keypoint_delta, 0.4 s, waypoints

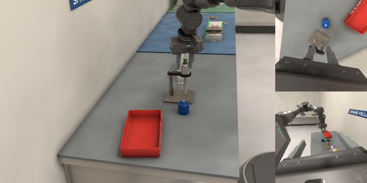R 390 218 1560, -41 15 -90, -90 -25 37, 110. L 150 467 1134, -4 96 27, -99 0 -13, 36. Camera 662, -3 45 89, 100 6 0

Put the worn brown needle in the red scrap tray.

R500501501 L520498562504485540488485537
